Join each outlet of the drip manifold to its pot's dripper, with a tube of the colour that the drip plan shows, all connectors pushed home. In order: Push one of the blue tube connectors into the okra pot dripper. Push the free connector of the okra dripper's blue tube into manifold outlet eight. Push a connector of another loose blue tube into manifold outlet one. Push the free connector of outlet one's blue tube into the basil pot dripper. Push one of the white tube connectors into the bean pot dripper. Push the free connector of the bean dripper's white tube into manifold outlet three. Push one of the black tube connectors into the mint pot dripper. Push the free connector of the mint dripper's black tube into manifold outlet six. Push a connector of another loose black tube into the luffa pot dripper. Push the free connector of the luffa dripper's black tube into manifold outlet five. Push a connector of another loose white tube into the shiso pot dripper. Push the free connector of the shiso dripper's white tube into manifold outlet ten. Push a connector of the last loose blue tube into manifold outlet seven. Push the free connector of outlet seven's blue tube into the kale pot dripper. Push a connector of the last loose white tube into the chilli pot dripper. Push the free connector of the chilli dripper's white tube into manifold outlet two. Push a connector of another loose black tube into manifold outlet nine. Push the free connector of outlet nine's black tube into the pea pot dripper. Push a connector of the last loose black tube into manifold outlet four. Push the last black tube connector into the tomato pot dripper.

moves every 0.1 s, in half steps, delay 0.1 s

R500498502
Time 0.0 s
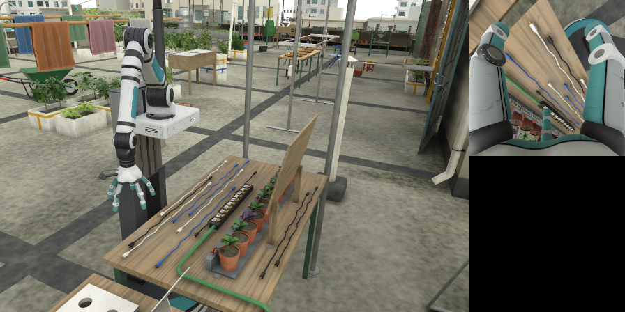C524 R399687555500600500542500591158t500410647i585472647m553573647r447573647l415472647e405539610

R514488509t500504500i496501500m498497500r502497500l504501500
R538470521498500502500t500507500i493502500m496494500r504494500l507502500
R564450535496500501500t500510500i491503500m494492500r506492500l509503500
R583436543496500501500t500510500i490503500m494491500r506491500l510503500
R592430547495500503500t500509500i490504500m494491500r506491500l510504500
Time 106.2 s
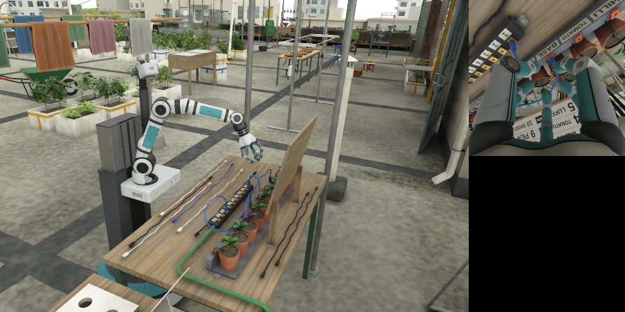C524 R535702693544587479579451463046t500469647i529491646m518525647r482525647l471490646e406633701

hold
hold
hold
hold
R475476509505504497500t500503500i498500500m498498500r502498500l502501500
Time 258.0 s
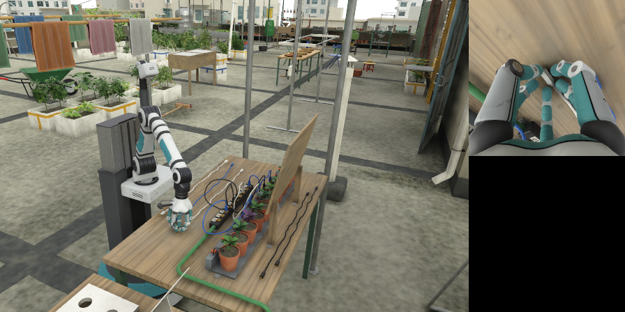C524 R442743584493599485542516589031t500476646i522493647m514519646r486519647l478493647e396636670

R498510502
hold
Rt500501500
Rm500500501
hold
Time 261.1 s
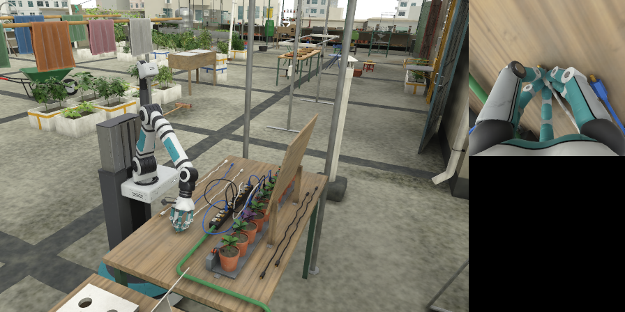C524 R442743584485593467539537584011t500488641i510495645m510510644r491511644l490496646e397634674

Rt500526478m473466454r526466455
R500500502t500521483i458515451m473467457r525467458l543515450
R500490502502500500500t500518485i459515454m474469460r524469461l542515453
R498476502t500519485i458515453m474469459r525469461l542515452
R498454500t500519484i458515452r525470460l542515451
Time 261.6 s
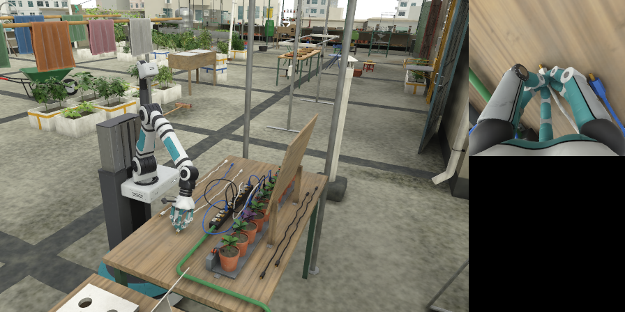C524 R442741585484593467539537584005t500493638i510495645m510507643r491508643l490496645e396634675

R498438500t500520484i458515451m473469458r525469459l543516450
R498456502t500520482i457515449m473469456r526469457l543516448
R498484502
hold
hold
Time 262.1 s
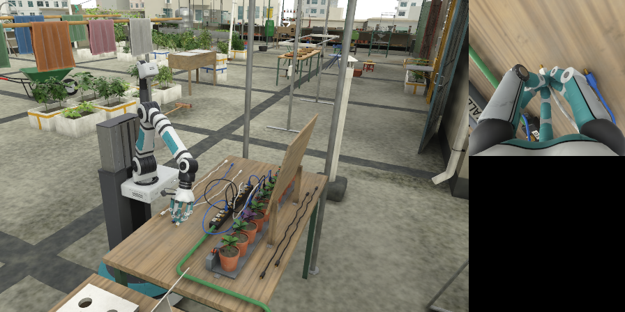C524 R442732585484593467539537584004t500493638i510495645m510507643r491508643l491496645e394632678

hold
R500494500
R502472498501506496500
R507444497505514489500
R513422497509528479500
R521412497512540472500
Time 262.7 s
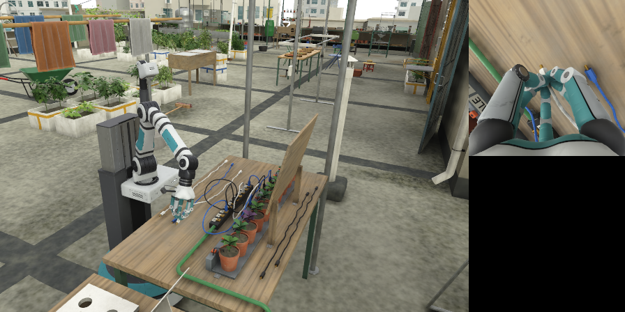C524 R443726584486594469545534583004t500493638i510495645m510507643r491508643l491496645e393632679

R530410494513546468500
R539412492514546466500
R549418492514546466500
R556426490514546466500
R564436488514546466500
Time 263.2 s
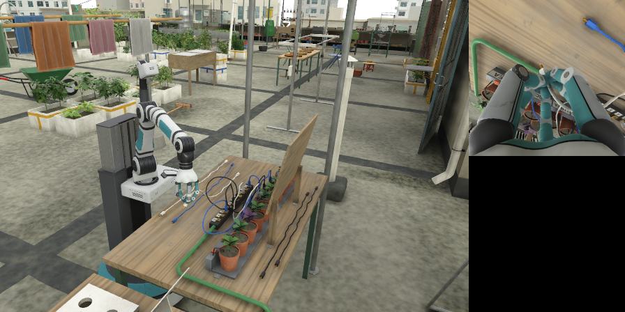C524 R454703583505598483581507559004t500493638i510495645m510507643r491508643l491496645e392632677

R572444487514546466500
R580458489514546466500
R585470488514546466500
R589484487514546466500
R589498485514546466500
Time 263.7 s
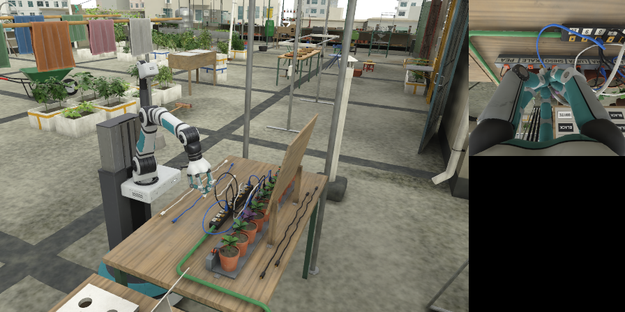C524 R475690580528595488595474518004t500493638i510495645m510506643r492508643l491497645e398636670

R587514487512546466500
R583532488512546466500
R570554489511542468500
R554574487510536472500
R531580490506522483500
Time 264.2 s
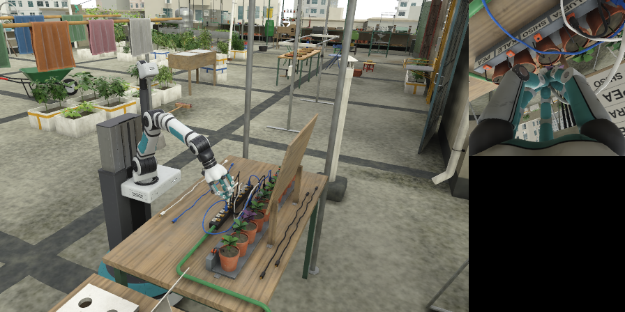C524 R499696576550585483581447475004t500493638i510495645m511506643r492508643l491497645e403639666

R513578495
R504566499
R502552500
R500528500498500500500
hold
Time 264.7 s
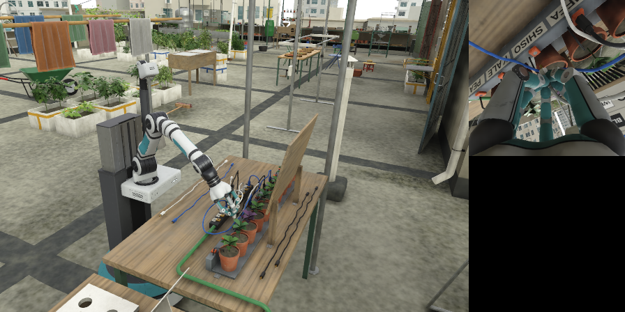C524 R504716574554582480574442466004t500493638i510495645m511506643r492508643l491497645e407642663

hold
hold
hold
hold
hold
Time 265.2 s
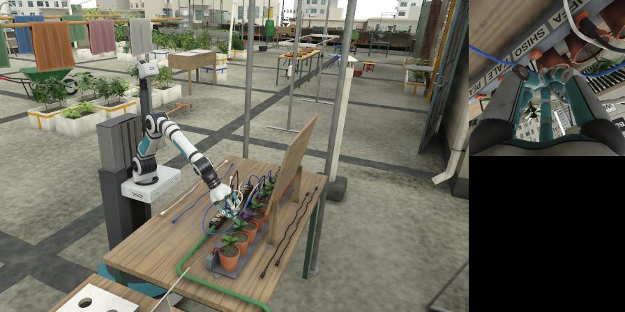C524 R504716574554581479574442466004t500493638i510495645m511506643r492508643l491497645e407642663

hold
hold
hold
R498510502502498500500
R498520502504496499500
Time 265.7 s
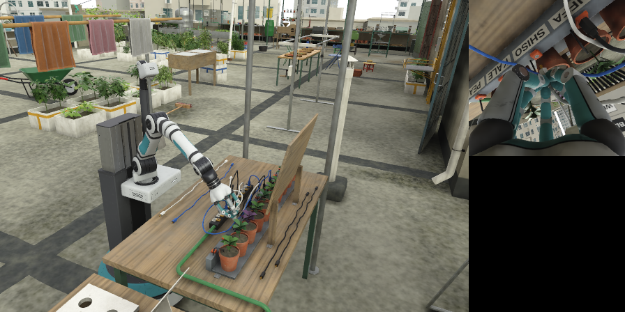C524 R504716574554581479574442466004t500493638i510495645m511506643r492508643l491497645e407642663

R500522500504498499500
R500516500
R498514502
R498514502
R500516500
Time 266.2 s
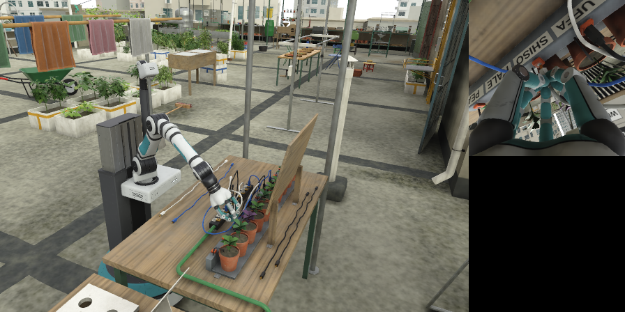C524 R504722574555582482574443466004t500493638i510495645m511506643r492508643l491497645e408643662

R502518500
R502516500
hold
hold
R502520498
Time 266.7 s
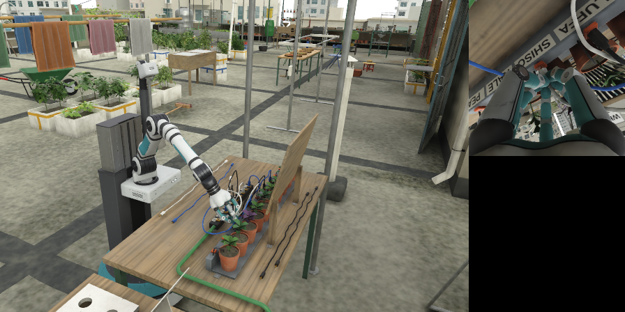C524 R504723574555581482574442466004t500494638i510495645m511506643r492508643l491497645e408643661

R504528499
R506536499
R507542497
R509544496
R511550496
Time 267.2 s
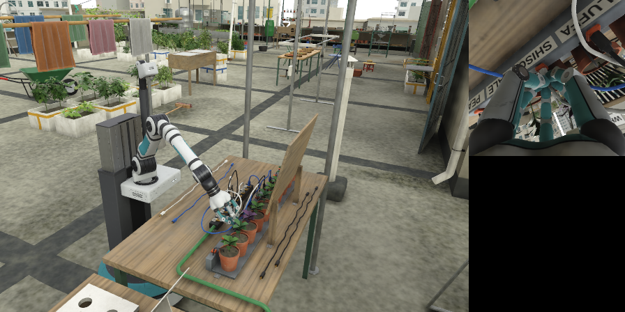C524 R504725574556581481574442466004t500494637i510496645m511507643r492508643l491497645e408644660

R513552497t500519484l543513449
hold
hold
R509534498
R504518499t500518485i457515450m473469457r525468458l543513450
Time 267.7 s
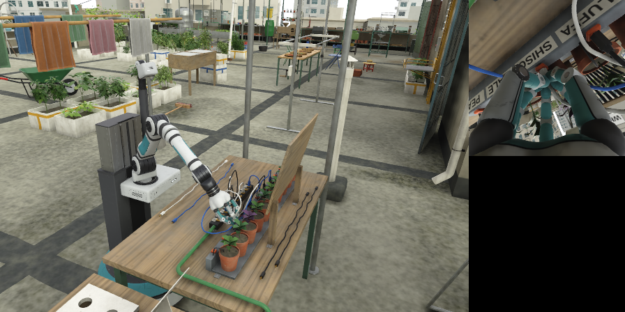C524 R504725574556581481573441466004t500494637i510496645m511507643r492508643l491497645e409644660

R502512500t500511492i466512467m478476472r520476473l534510467
R502508500t500494504i491504491m493496494r506495494l508502491
R500506502t500481508i513497501m505512503r494511503l487496501
R498502502t500480509i516496502m507515504r492515504l483495502
R493488505i517496502m507517505r491516505l482495503
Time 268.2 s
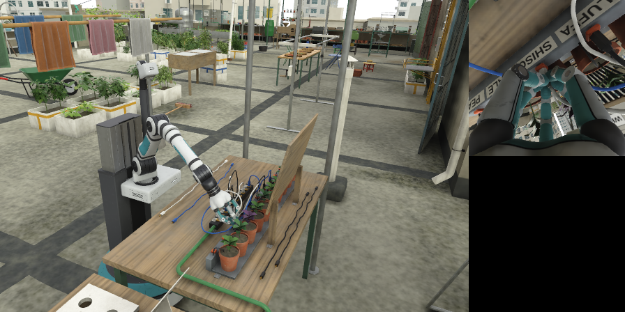C524 R504725574555582482574442466009t500490639i512495644m511508642r491509642l489496644e408644661

R487470505i509498502m505515503r491515505l490497502
R476456507m503511502r492513505
R465446511r498504501l501500500
R456434515i499500500r502497500
R451426518m500502501r503495499
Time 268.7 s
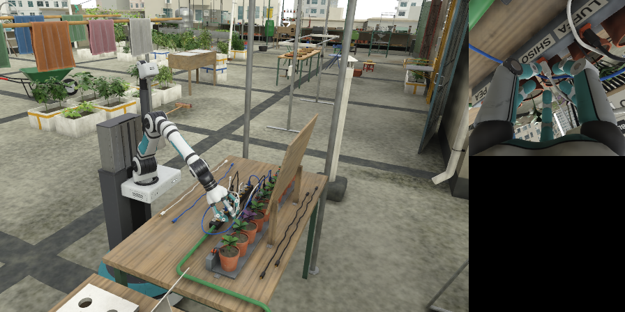C524 R499717576555582482574443465045t500473647i526492647m518526647r481527648l473492647e404640665

R451428518m499500500
R456438515m498495499
R474462508m498494499
hold
hold
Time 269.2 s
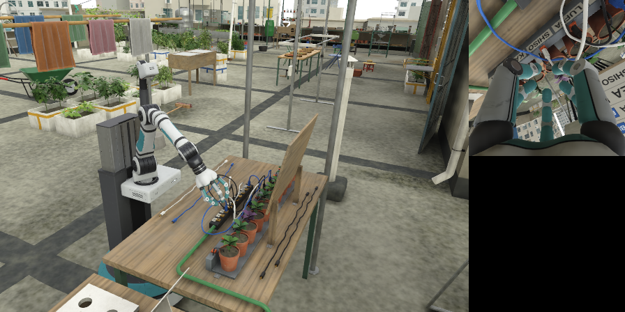C524 R488700580555582482574442466040t500473647i525492646m517524647r484522647l475492646e396634673

R498500502m499498500
hold
hold
hold
R485474511502502500500t500502500m499499500r501499500
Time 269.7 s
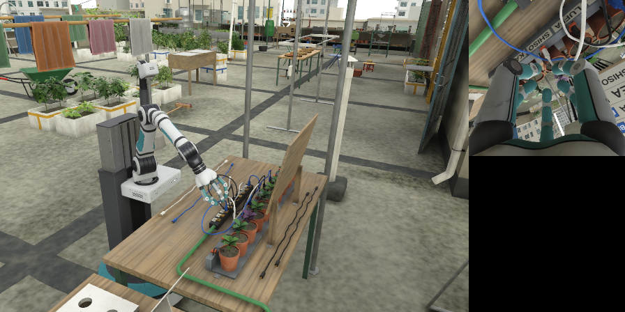C524 R488701580555582482574443465038t500473647i525492646m515522647r484522647l475492646e395634673

R470448526503506503500t500502499i499500500l501500500
R459426548507512506500t500508496i490503496m494491495r507491495l510503496
R460420571512520509500t500502500i499500500m499498500r501498500l501500500
R468424589514524511500t500501500i498501499m498497499r502497499l502501499
R477434602514524511500t500508496i489504494m493490494r507490494l511504494
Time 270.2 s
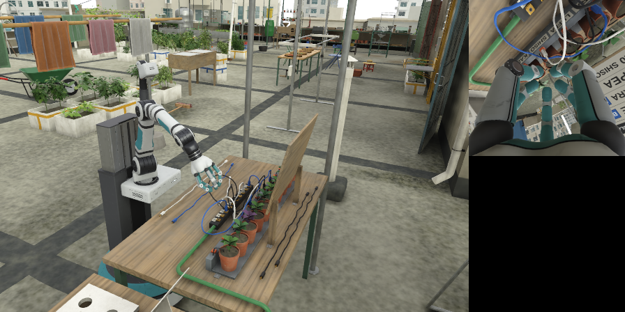C524 R480685592549585482572449453027t500478645i521493645m512517645r488517645l479493645e387630686

R488450610516524512500t500499501i501500501m501502501r499501501l499500501
R495460616516524512500t500503499i497501499m498497499r502497499l503501499
R502472619516524512500t500495503i507498504m505507504r495506504l493498504
R508482623516524512500r497504502
R514492622516524512500i504499502
